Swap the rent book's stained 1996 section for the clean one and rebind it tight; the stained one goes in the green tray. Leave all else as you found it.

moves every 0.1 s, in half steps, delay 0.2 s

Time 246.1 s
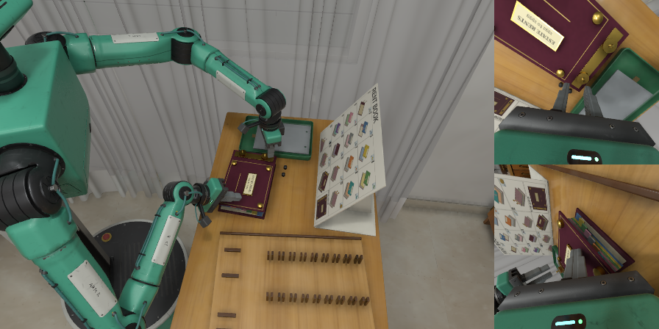C551 R489737409577555531449583479000e415731308 L514729448501600499469501595028e445664510

L516500489500388500500
L516500489500388500500
L516500489498390500500e507508474
L516500489498390500500e507504474
L516498489500390500500
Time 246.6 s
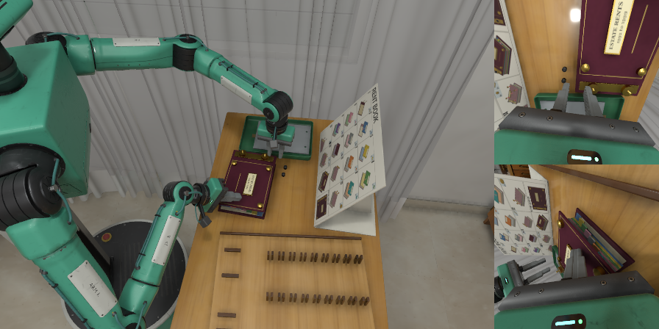C551 R489737409577555531449583479000e415731308 L519729445501600500403501523028e447667503

L516500489500390500500
L514502489500390500500
L512504490498390500500e505510474
L510510492500400498500e505508476
L510532494500428498500
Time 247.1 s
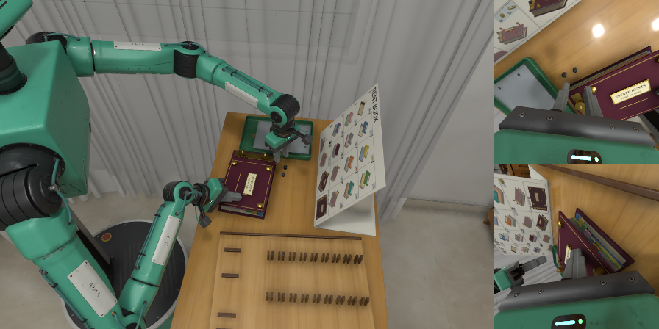C551 R489737409577555531449583479000e415731308 L524730442501600500429500430028e448669497

L508556494500458500500
L504564496498482500500
L500554498
L498530502
hold
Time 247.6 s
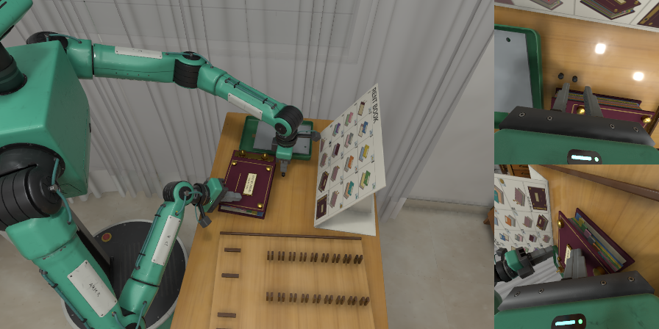C551 R489737409577555531449583479000e415731308 L527740440501600500478500402028e448674490

hold
L498498502500484500500
L498498502500466500500
L498498504500450500500
L498496506500440500500e500500500
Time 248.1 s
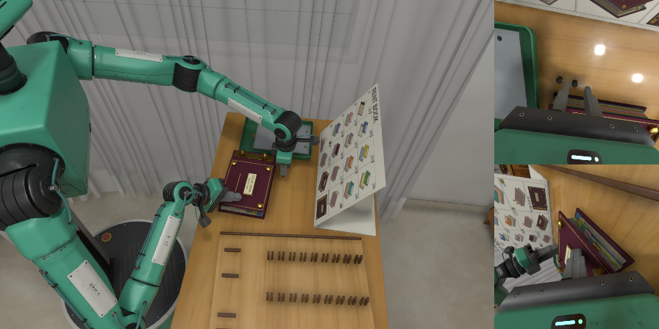C551 R489737409577555531449583479000e415731308 L527744440501600499482500402028e448676489

L498498506500446500500
L498498504500462500500
L496498502500480500500
hold
hold
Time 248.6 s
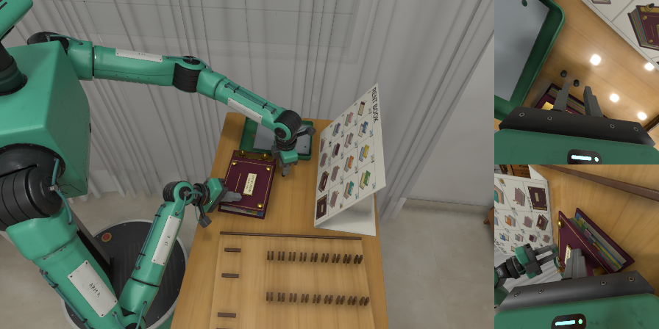C551 R489737409577555531449583479000e415731308 L527744441501600500526500404028e448677490

L498498500500500500500
hold
L498500500
L498516500
L496532500
L496538500
L498532502
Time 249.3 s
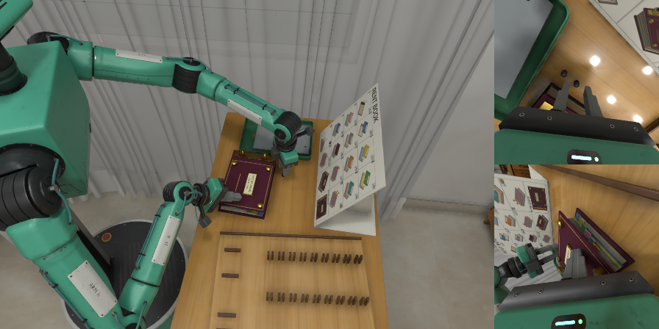C551 R489737409577555531449583479000e415731308 L527746441501600500529500404028e447678489

L498520502
hold
hold
L498496500498500500472
hold
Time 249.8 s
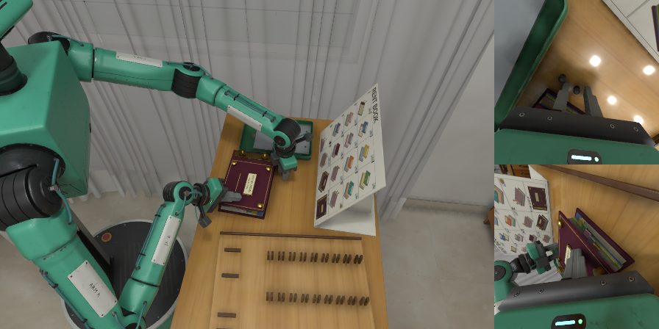C551 R489737409577555531449583479000e415731308 L526752441501600500529500404028e447681487

hold
hold
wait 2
L498476502
L498450502
L498424502e509462518
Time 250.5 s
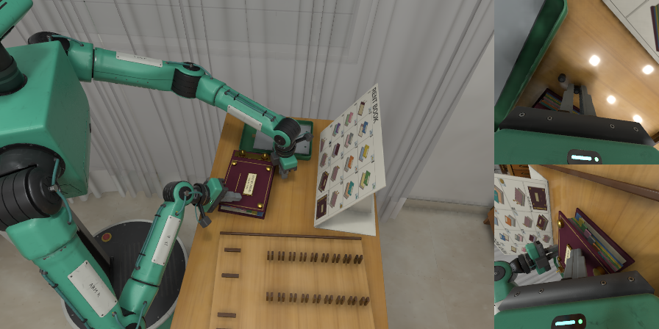C551 R489737409577555531449583479000e415731308 L526752441501600499529499404012e447681488

L494412504500502500500
L482410511500516500500
L461424523500534500500
L443442534500552500500
L432460542502562502500
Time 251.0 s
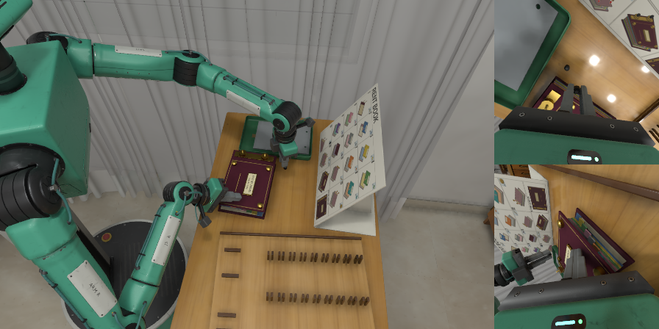C551 R489737409577555531449583479000e415731308 L525734442502600500525499403012e448673495

L441474536502554502500e478486563
L457482524500538502500
L476492511500520502500
L490498504
hold
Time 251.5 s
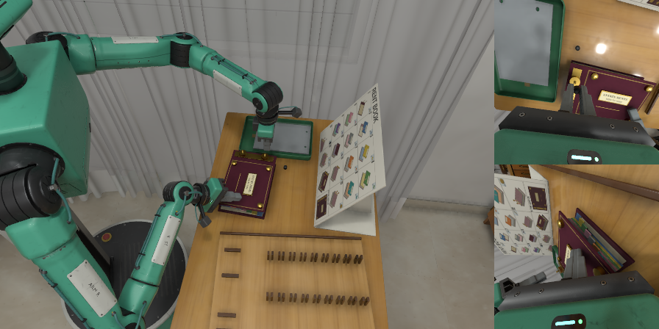C551 R489737409577555531449583479000e415731308 L511723450502600500481500402012e442669513

hold
L500518500
L500538500
L498544502
L498534502
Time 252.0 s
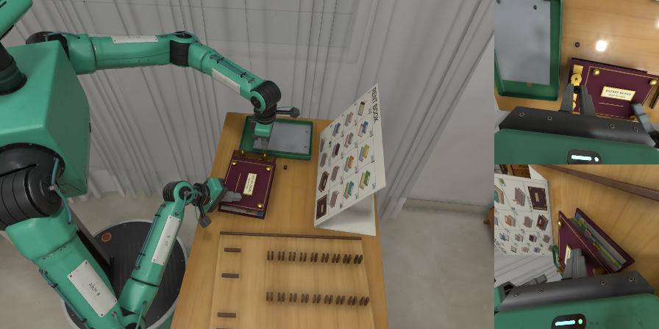C551 R489737409577555531449583479000e415731308 L510724450501600500478500402012e441670514

L498524502
L498518500
L498514500
L500516500
L500520500
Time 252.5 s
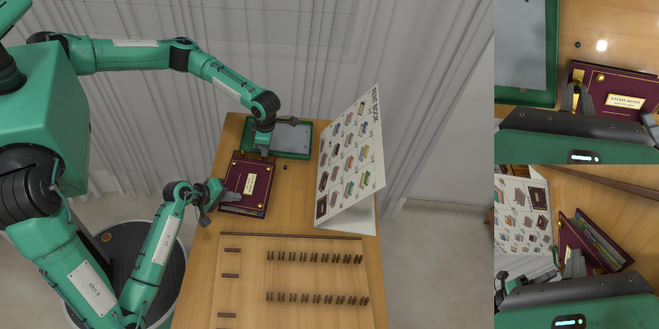C551 R489737409577555531449583479000e415731308 L510733451501600500478500402012e440674513

L500520500
L500518500
hold
hold
L500508500
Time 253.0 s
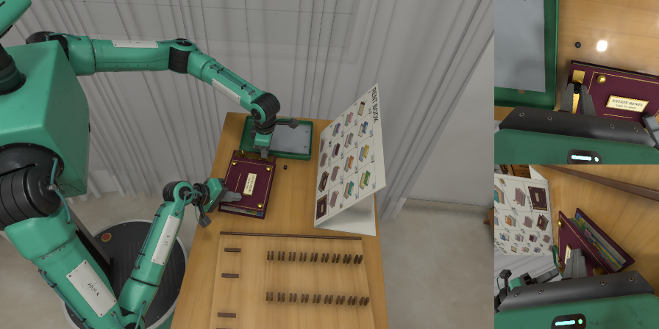C551 R489737409577555531449583479000e415731308 L510735451501600500478500402012e440675512

L500504500
L500500500
L500496500
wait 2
L500496500500500498510
hold
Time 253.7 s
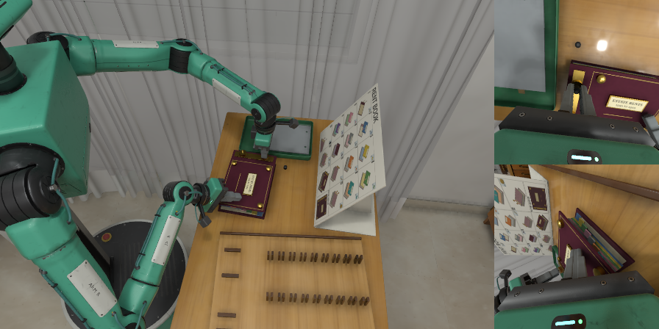C551 R489737409577555531449583479000e415731308 L510735451501600500478500402012e440675512

hold
hold
L498492500
L498480500
L498474500
L498474502
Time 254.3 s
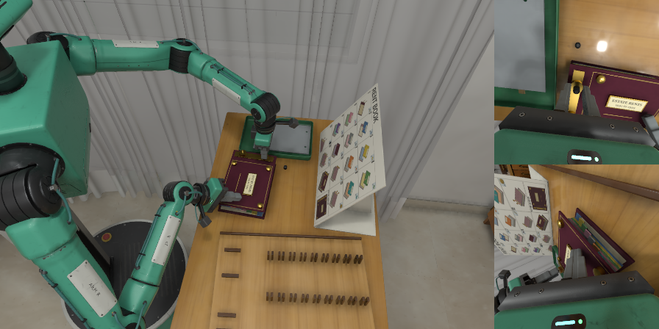C551 R489737409577555531449583479000e415731308 L510734450502600500478500402022e440675513

L510482498e510484490
L532492495
L556500492500502502504
L578504489
L574522489500500502500
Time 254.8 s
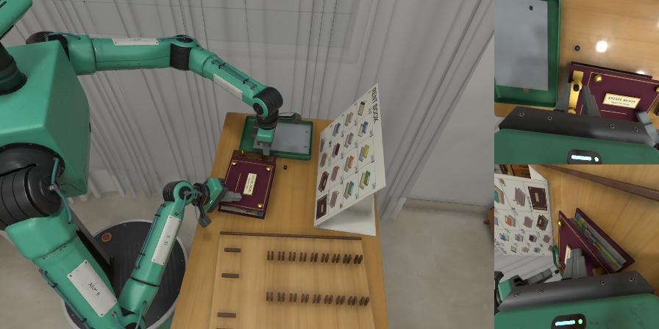C551 R489737409577555531449583479000e415731308 L513729450502600500478500402022e442671511

L552552492
L528568497
L510562500502500498500
L500540500
hold
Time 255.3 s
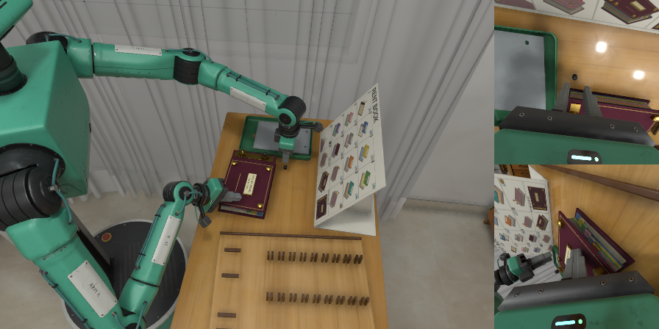C551 R489737409577555531449583479000e415731308 L529739448499600500477499403026e448673493

L498502502
L498498502
hold
hold
Le498514490
L498498500e493528486
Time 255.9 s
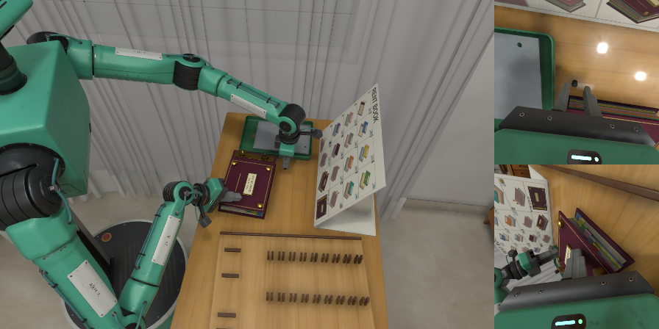C551 R489737409577555531449583479000e415731308 L529744448500600501477500403026e448675491

Le491534484
Le493530482
hold
hold
hold
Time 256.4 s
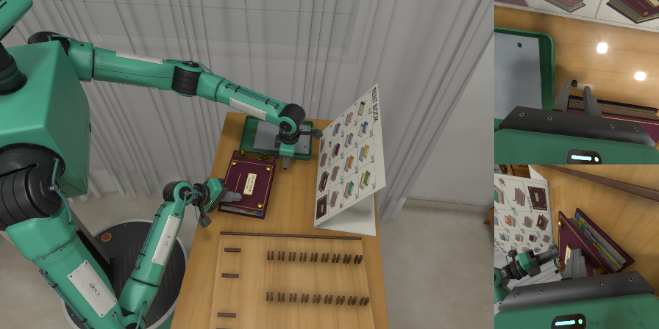C551 R489737409577555531449583479000e415731308 L529744448500600500477500403026e446682489

L496516506
L494534512
L494540510
L498532504
L498520500
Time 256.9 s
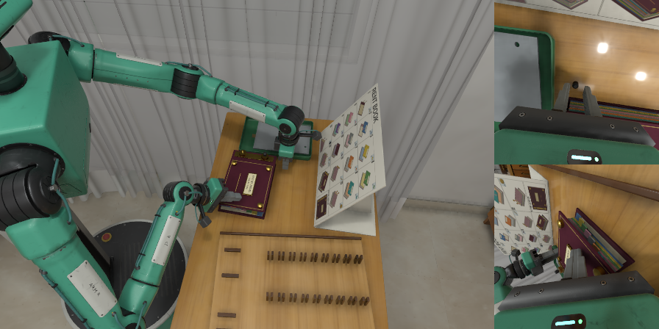C551 R489737409577555531449583479000e415731308 L529748449500600501477501403026e445684488

hold
hold
L498498500500500500474
hold
hold
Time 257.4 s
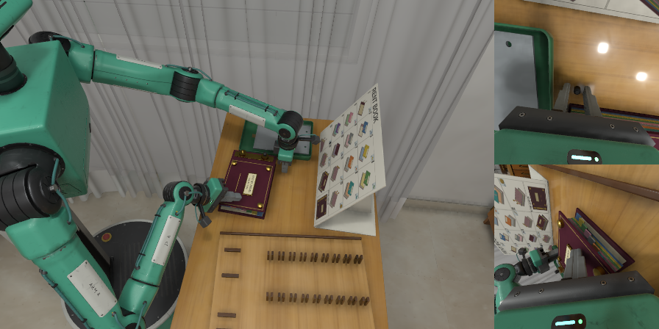C551 R489737409577555531449583479000e415731308 L529752449500600501477500403026e445685487

hold
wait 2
L498472500
L498442502
L496412502
L488404504
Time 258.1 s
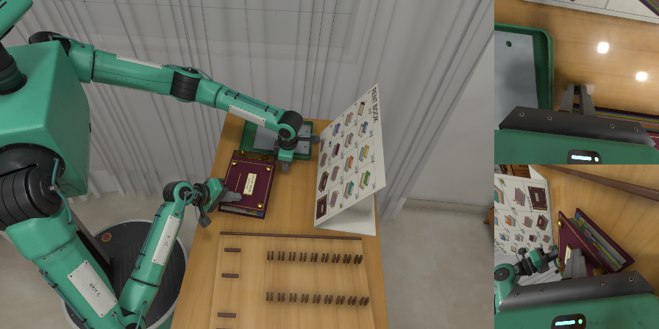C551 R489737409577555531449583479000e415731308 L529751449500600501478500403012e445685488

L458414506
L423438513500498500500
L403462517e463518585
L393476518500496502500
L391480518
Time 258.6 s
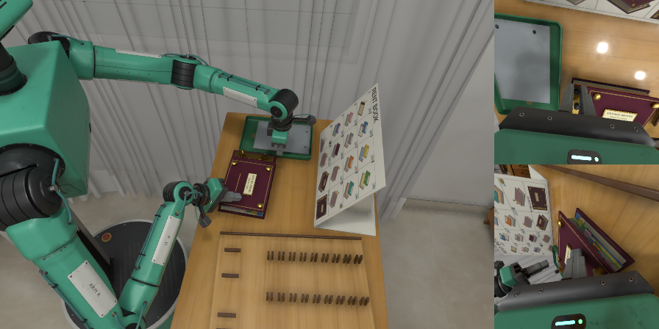C551 R489737409577555531449583479000e415731308 L521729451501600501478501402012e443682501

L395482516
L413486513500498504500e466502555
L434490510e478486545
L464494505e491484526
hold
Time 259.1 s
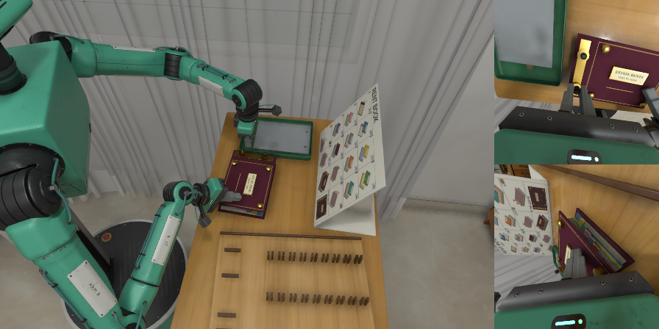C551 R489737409577555531449583479000e415731308 L495724455501600501480501402012e431686520

hold
L498500500
L498502500
L498518500
L500536498
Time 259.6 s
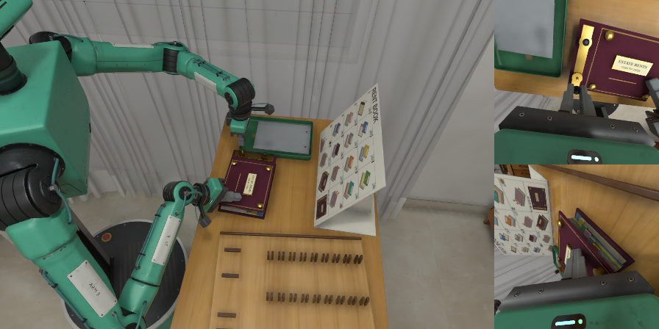C551 R489737409577555531449583479000e415731308 L490723455499600501481501402012e430684523

L500542498
L500534498
L498524500
L498518500
L498514500
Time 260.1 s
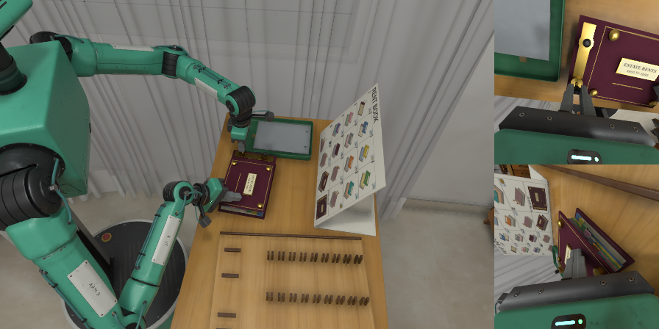C551 R489737409577555531449583479000e415731308 L491731455499600501481501402012e429688522

L498516500
L498518500
L498520500
L498518500
hold
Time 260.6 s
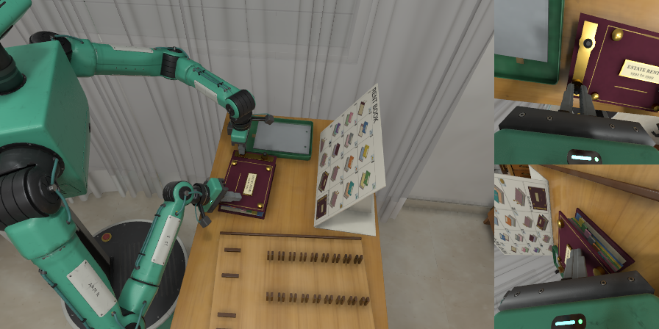C551 R489737409577555531449583479000e415731308 L491734455500600501481501402012e428689522

hold
L498504500
L498498500
L498496500
hold
hold
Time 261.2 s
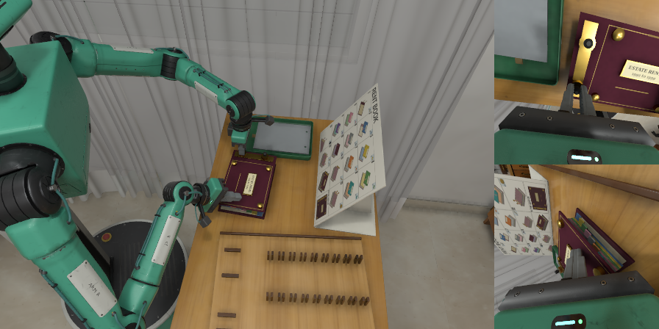C551 R489737409577555531449583479000e415731308 L491735455499600501481501402012e428689522

hold
R498488500 L498498500500500500516
R494470498500500502510 L498496500
R486454493500500500500 L498478500
R474452491500500500515 L498456498
R466450489 L507438486
